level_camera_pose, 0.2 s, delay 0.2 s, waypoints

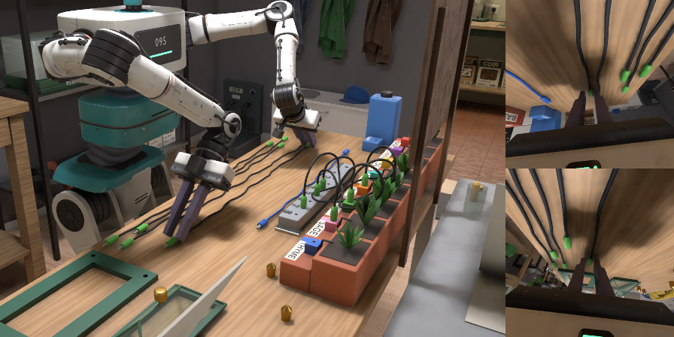R -146 529 921, -35 71 -61, 87 1 -50, 20. L 187 529 1502, 35 71 61, -87 0 49, 20. Base. Camera 1412, 1 38 92, 100 -2 0
R463632480465571439587501450020 L547632626535571561413500549020 B500500500

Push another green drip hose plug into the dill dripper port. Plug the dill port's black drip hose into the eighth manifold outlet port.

R463634479466571438587500451020 L547634627535571561413500549020
